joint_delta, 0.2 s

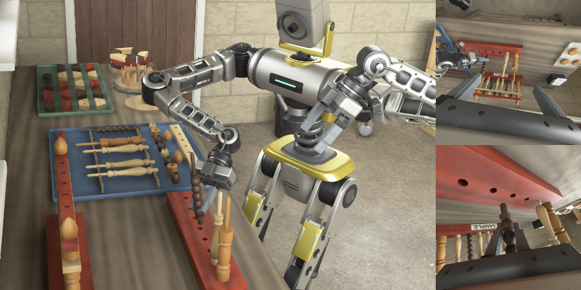R joints 79 20 -107 116 19 -76 101, 458 16 123, 74 22 -63, -23 97 7, 23. L joints -16 100 52 122 116 -81 4, 367 274 395, 41 -34 -85, 64 77 0, 110. Torso joints 396. Base. Camera 1392 913 918, -67 -61 -43, -69 72 6

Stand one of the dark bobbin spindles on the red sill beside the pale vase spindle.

R480394486386428513495477 L500500500501500501500500 B500500500
